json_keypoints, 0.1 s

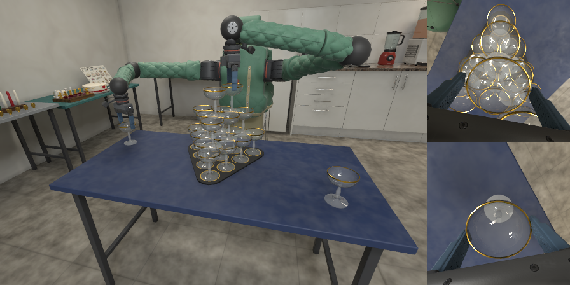R 665 -540 829, 0 0 -100, -34 -94 0, 91. L 692 49 1060, 0 0 -100, 93 38 0, 102. Base. Camera 1589 241 1220, -87 -27 -42, -28 96 -3
{"right": {"points": [664.5, -539.9, 949.4, 683.8, -487.5, 829.5, 646.2, -592.1, 829.2]}, "left": {"points": [691.9, 48.3, 1179.6, 748.7, 71.9, 1059.9, 635.7, 25.6, 1059.4]}, "base": [0.0, 0.0, 0.000]}

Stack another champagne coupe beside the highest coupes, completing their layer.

{"right": {"points": [665.5, -527.8, 976.5, 684.2, -477.6, 856.7, 647.9, -577.5, 856.4]}, "left": {"points": [693.1, 52.0, 1203.6, 750.0, 75.6, 1083.9, 637.0, 29.3, 1083.3]}, "base": [0.0, -0.1, 0.000]}
